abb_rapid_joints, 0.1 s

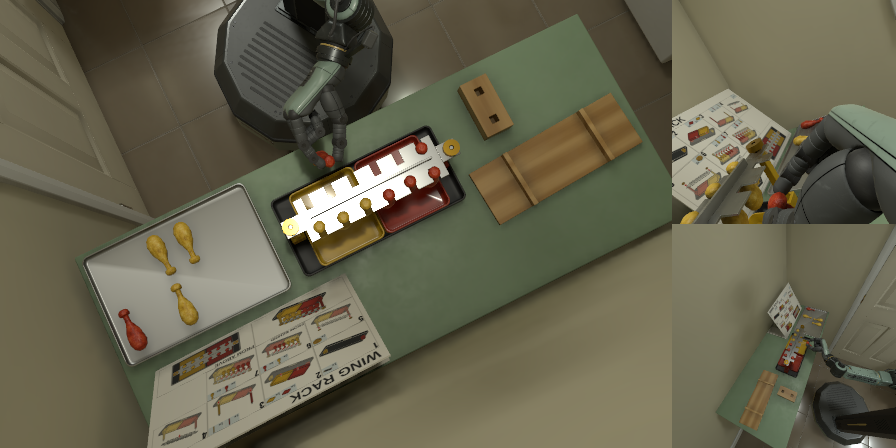R joints -76 -14 118 -67 -67 137, 380 375 988, 56 72 -41, 82 -56 13, 6, tips 20 38 148, 22 71 150, 8 55 76, -13 51 67. Torso joints 695. Base. Camera 564 535 2028, -9 -8 -99, -56 83 -1
MoveAbsJ [-75.8,-14.0,117.7,-67.5,-67.1,136.6], vmax, fine, tool0;
g_MoveTo 5.8;
Set_thumb [19.7,38.1,148.0];
Set_index [22.0,71.4,149.6];
Set_middle [8.0,54.5,75.8];
Set_ring [-13.4,51.4,67.5];
Set_torso [694.7];
Set_base [0.0,0.0,0.0];

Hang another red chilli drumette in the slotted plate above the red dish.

MoveAbsJ [-85.3,-13.9,114.0,-75.8,-67.3,153.7], vmax, fine, tool0;
g_MoveTo 0.0;
Set_thumb [21.5,55.4,142.6];
Set_index [24.5,54.4,143.6];
Set_middle [8.0,53.7,76.4];
Set_ring [-13.3,50.5,68.0];
